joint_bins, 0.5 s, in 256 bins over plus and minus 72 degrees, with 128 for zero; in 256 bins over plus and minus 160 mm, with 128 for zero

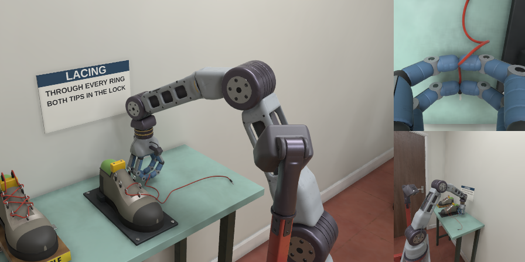R joints -23 23 94 0 65 -75, 824 214 20, -3 -1 -100, -14 99 -1, 0, tips 19 -7 131, 18 7 131, -18 8 131, -18 -8 131. Torso joints 174. Base. Camera -189 696 697, 76 -51 -41, -55 -84 2

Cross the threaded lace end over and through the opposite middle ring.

121 117 132 115 130 112 0 128 130 126 128 125 125 128 126 126 128 130 126 128 128 128 128
